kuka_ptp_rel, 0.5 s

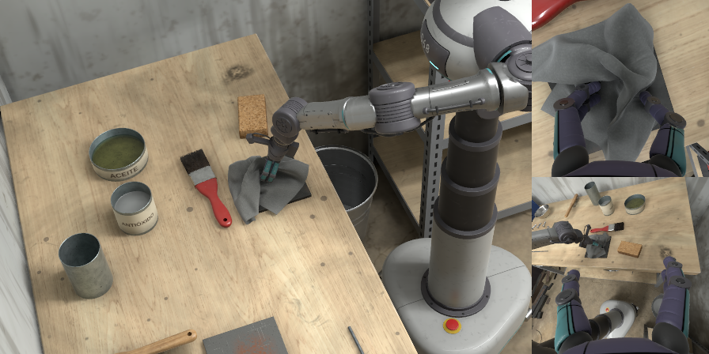R joints 153 110 82 144 -78 -86 126, 237 -270 313, 75 27 -60, 19 -96 -19, 83, tips 0 -50 96, 8 49 97, -8 49 97. L joints 88 -8 54 44 104 44 -62, 469 -30 34, 34 -16 -93, -43 -90 0, 41, tips 0 26 96, 8 -25 97, -8 -26 96. Torso joints 422. Camera 730 1176 1436, -14 -64 -76, -95 31 -9

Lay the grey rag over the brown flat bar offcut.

L: PTP_REL {A1 8.46, A2 3.57, A3 0.95, A4 9.86, A5 0.06, A6 2.21, A7 5.95}
L: GRIP(40.1)
L: SET_middle({middle_x 0.0, middle_y 1.2, middle_z 0.1})
